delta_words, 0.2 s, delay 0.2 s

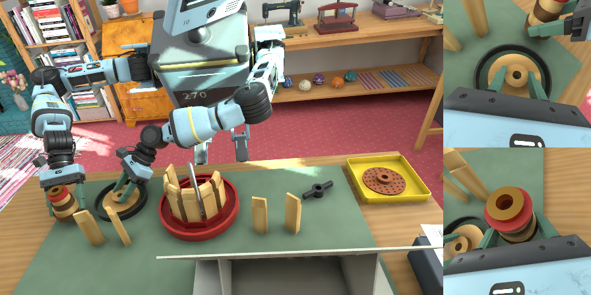R -521 587 547, 18 65 -74, -97 0 -23, 71. L -384 602 603, -62 64 -46, -59 0 80, 44. Base. Camera 644, -7 60 79, 99 12 0

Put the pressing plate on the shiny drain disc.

R up 1 tipaway 0 close 10 L right 9 up 31 near 1 ccw 1 close 10 B500500500
